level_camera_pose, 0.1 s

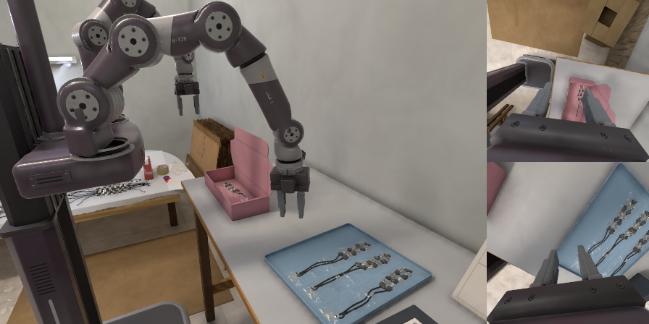R 118 382 652, 7 100 1, 95 -7 -30, 38. L -238 191 1174, -1 100 -1, 92 1 39, 58. Base. Camera 503, -1 34 94, 100 3 0
R529596413507600501595493470038 L441548543499600499592501539058 B500500500

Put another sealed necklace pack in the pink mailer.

R533596406506600500586495449038
